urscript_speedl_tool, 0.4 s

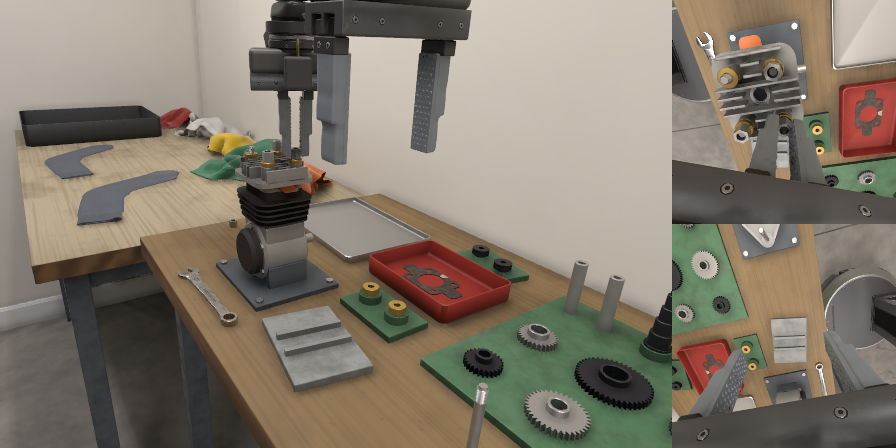R 37 73 358, 0 100 0, -84 0 -54, 76. L -49 138 616, 1 100 0, 98 -1 18, 12. Base. Camera 339, 1 37 93, 100 -3 0

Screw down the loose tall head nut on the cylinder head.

speedl(in_tool([0.000, 0.000, 0.000, 0.00, 0.00, 0.00]), a=5) # right
rq_move(80) # right
speedl(in_tool([0.001, 0.000, 0.000, 0.00, -0.01, 1.57]), a=5) # left
rq_move(255) # left
set_base([0.000, 0.000, 0.000])
